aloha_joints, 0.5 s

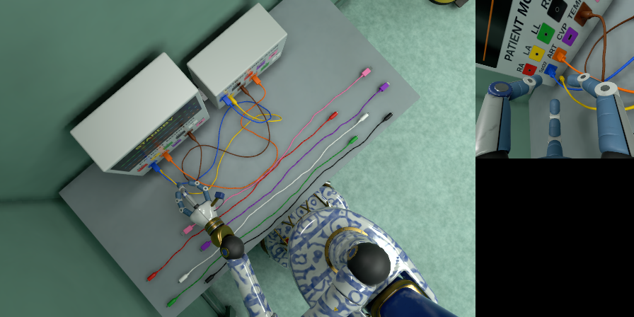R joints -105 100 -79 121 154 22 127, 565 266 99, 95 0 -31, -31 1 -95, 45, tips 0 -30 147, 26 15 147, -26 15 146. Torso joints 562. Base. Camera 454 126 1274, 6 -5 -100, -66 -75 0
[-1.835, 1.743, -1.380, 2.117, 2.694, 0.391, 2.214, 0.31, 0.000, -0.030, 0.147, 0.026, 0.015, 0.147, -0.026, 0.015, 0.146, 0.562, 0.000, 0.000, 0.000]

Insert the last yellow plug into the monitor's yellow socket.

[-1.883, 1.778, -1.360, 2.142, 2.679, 0.382, 2.274, 0.31, 0.000, -0.031, 0.147, 0.026, 0.016, 0.147, -0.026, 0.015, 0.146, 0.562, 0.000, 0.000, 0.000]
